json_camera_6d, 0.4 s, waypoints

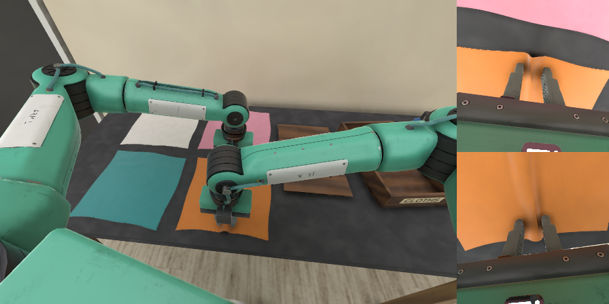R -6 178 530, -1 70 72, 99 9 -8, 26. L 15 35 668, 0 69 73, 99 9 -9, 27. Base. Head 20 46. Camera 519, 0 -69 -72
{"right": {"position": [-0.006, 0.178, 0.530], "rotation": [0.119, -0.712, 0.692, 0.993, 0.090, -0.079], "gripper": 0.026}, "left": {"position": [0.015, 0.035, 0.668], "rotation": [0.126, -0.722, 0.680, 0.992, 0.091, -0.088], "gripper": 0.027}, "base": [0.000, 0.000, 0.000], "head": [0.350, 0.800]}

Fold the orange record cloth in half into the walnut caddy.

{"right": {"position": [-0.006, 0.178, 0.531], "rotation": [0.119, -0.710, 0.694, 0.993, 0.095, -0.073], "gripper": 0.017}, "left": {"position": [0.016, 0.035, 0.669], "rotation": [0.126, -0.721, 0.681, 0.992, 0.091, -0.088], "gripper": 0.017}, "base": [0.000, 0.000, 0.000], "head": [0.350, 0.800]}
